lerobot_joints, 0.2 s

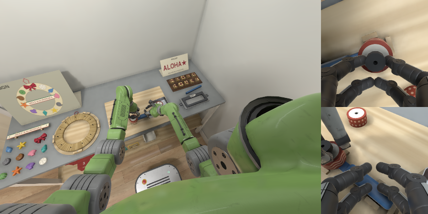R joints 0 -31 61 52 54 -59 49, 545 -80 62, 55 47 -69, 65 -76 0, 5, tips 18 -11 146, 18 10 147, -18 11 147, -18 -12 147. L joints -20 19 20 57 140 118 52, 548 29 63, 0 0 -100, 31 95 0, 24, tips 19 21 147, 18 -19 147, -18 -7 142, -18 7 143. Torso joints 800. Base. Camera 97 -23 832, 50 -17 -85, -33 -94 0
{"right_j1.pos": 0.1, "right_j2.pos": -30.8, "right_j3.pos": 60.7, "right_j4.pos": 52.4, "right_j5.pos": 53.5, "right_j6.pos": -59.1, "right_j7.pos": 48.6, "right_grip.pos": 4, "right_thumb_x.pos": 18.4, "right_thumb_y.pos": -11.0, "right_thumb_z.pos": 146.4, "right_index_x.pos": 18.4, "right_index_y.pos": 10.4, "right_index_z.pos": 146.6, "right_middle_x.pos": -18.4, "right_middle_y.pos": 11.3, "right_middle_z.pos": 146.5, "right_ring_x.pos": -18.4, "right_ring_y.pos": -11.8, "right_ring_z.pos": 146.8, "left_j1.pos": -19.9, "left_j2.pos": 19.0, "left_j3.pos": 20.3, "left_j4.pos": 56.5, "left_j5.pos": 140.3, "left_j6.pos": 118.0, "left_j7.pos": 51.8, "left_grip.pos": 19, "left_thumb_x.pos": 18.8, "left_thumb_y.pos": 20.8, "left_thumb_z.pos": 146.9, "left_index_x.pos": 18.4, "left_index_y.pos": -19.2, "left_index_z.pos": 146.6, "left_middle_x.pos": -18.4, "left_middle_y.pos": -6.9, "left_middle_z.pos": 142.5, "left_ring_x.pos": -18.4, "left_ring_y.pos": 7.0, "left_ring_z.pos": 142.8, "t1.pos": 799.7, "forward.pos": 0.0, "left.pos": 0.0, "turn_left.pos": 0.0}

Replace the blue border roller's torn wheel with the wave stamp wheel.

{"right_j1.pos": 0.1, "right_j2.pos": -30.6, "right_j3.pos": 60.2, "right_j4.pos": 52.1, "right_j5.pos": 53.5, "right_j6.pos": -58.8, "right_j7.pos": 48.2, "right_grip.pos": 4, "right_thumb_x.pos": 18.4, "right_thumb_y.pos": -11.4, "right_thumb_z.pos": 146.8, "right_index_x.pos": 18.4, "right_index_y.pos": 10.8, "right_index_z.pos": 146.8, "right_middle_x.pos": -18.4, "right_middle_y.pos": 11.3, "right_middle_z.pos": 146.5, "right_ring_x.pos": -18.4, "right_ring_y.pos": -11.7, "right_ring_z.pos": 147.3, "left_j1.pos": -20.9, "left_j2.pos": 17.7, "left_j3.pos": 22.9, "left_j4.pos": 55.0, "left_j5.pos": 140.4, "left_j6.pos": 117.7, "left_j7.pos": 24.0, "left_grip.pos": 7, "left_thumb_x.pos": 18.8, "left_thumb_y.pos": 9.4, "left_thumb_z.pos": 142.9, "left_index_x.pos": 19.4, "left_index_y.pos": -6.2, "left_index_z.pos": 142.6, "left_middle_x.pos": -18.4, "left_middle_y.pos": -6.2, "left_middle_z.pos": 142.3, "left_ring_x.pos": -18.4, "left_ring_y.pos": 6.1, "left_ring_z.pos": 142.3, "t1.pos": 799.5, "forward.pos": 0.0, "left.pos": 0.0, "turn_left.pos": 0.0}
